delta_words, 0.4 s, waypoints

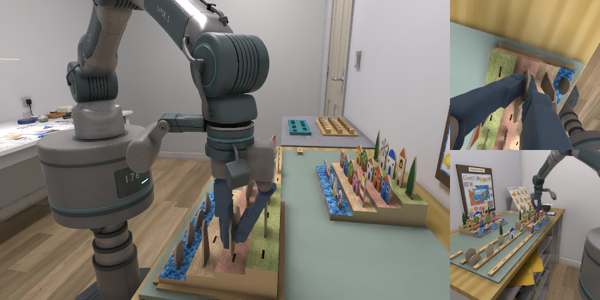R 4 248 367, 0 100 1, -98 -1 21, 2. Base. Camera 335, -1 29 96, 100 3 0

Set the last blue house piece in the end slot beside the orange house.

R right 1 down 7 tipaway 0 close 2 B500500500
